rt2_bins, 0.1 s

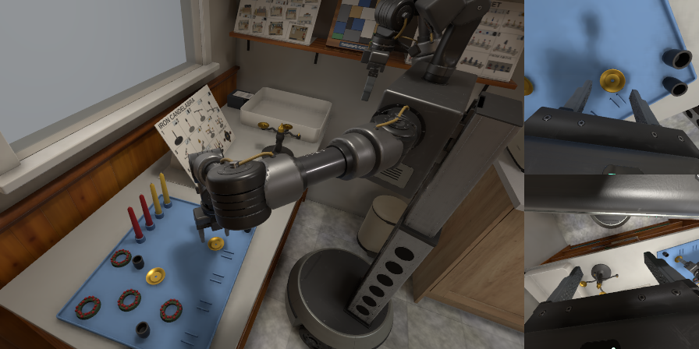R 210 15 463, 0 0 -100, -26 97 0, 110. L 398 509 61, 0 0 -100, -51 -86 0, 68. Base. Camera 0 866 766, 43 -64 -64, -79 -61 8

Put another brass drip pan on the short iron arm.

0 128 128 128 128 128 128 0 128 128 126 128 128 128 98 128 128 128
